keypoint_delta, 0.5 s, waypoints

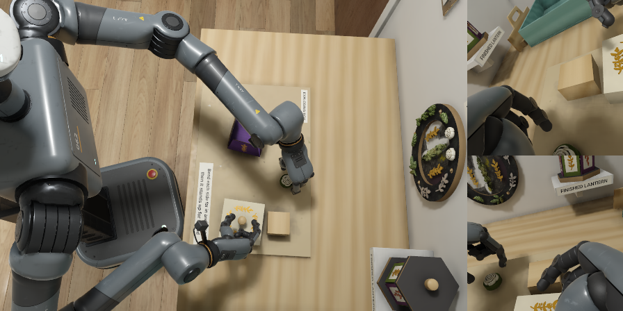R 36 1079 149, 18 68 71, 92 13 -36, 26, tips 17 17 123, 26 75 125, 6 44 75, -13 40 67. L 173 1124 281, 0 100 0, -48 0 88, 34, tips 16 -12 124, 27 -81 125, 6 -44 75, -13 -40 66. Base. Camera 1181, 1 96 29, 100 -1 0

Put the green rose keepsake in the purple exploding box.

R500500500t500500500i500500500m500500500r500500500 L500529500515500475487500527t500485500i499515500m500500500r500500500 B500500500
